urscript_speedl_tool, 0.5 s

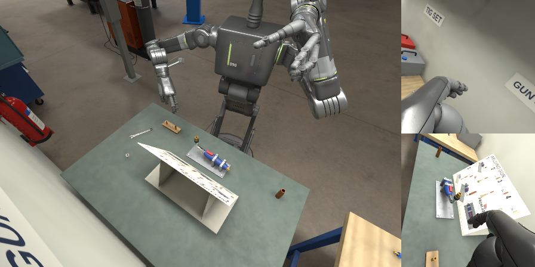R -136 658 712, 0 100 -1, 35 -1 -94, 96, tips 15 -12 123, 23 106 124, 6 106 125, -10 40 66, -21 39 60. L 168 218 393, -83 31 -46, -47 4 88, 96, tips 15 12 123, 21 -106 124, 4 -106 125, -13 -107 122, -28 -104 102. Base. Camera 878, 1 79 62, 100 -1 0

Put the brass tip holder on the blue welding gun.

speedl(in_tool([0.001, -0.002, 0.159, 0.01, -0.01, 0.00]), a=5) # right
rq_move(89) # right
set_thumb([0.001, 0.041, 0.003]) # right
set_index([0.003, -0.048, 0.003]) # right
set_middle([0.000, -0.042, 0.000]) # right
set_ring([0.000, 0.000, 0.000]) # right
set_little([0.000, 0.000, 0.000]) # right
speedl(in_tool([0.000, 0.000, 0.000, 0.00, 0.00, 0.00]), a=5) # left
rq_move(0) # left
set_thumb([0.000, 0.000, 0.000]) # left
set_index([0.000, 0.000, 0.000]) # left
set_middle([0.000, 0.000, 0.000]) # left
set_ring([0.000, 0.000, 0.000]) # left
set_little([0.000, 0.000, 0.000]) # left
set_base([0.000, 0.000, 0.000])
